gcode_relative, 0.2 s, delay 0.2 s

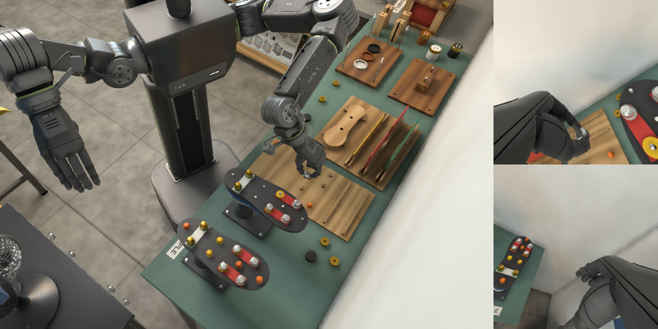R 434 -368 476, 0 0 -100, 100 0 0, 81, tips 13 -10 103, 18 89 104, 3 90 105, -11 90 102, -24 88 86. L 557 87 235, 0 0 -100, -83 -56 0, 5, tips 14 -27 105, 13 -54 105, 6 -37 56, -8 -35 50, -18 -34 45. Base. Camera 891 -315 1015, -47 30 -83, 52 85 2

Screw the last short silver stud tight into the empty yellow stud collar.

T2 G91 G1 X0.2 Y-13.6 Z-1.4 A0.2 B0.3 C7.6 S0.0
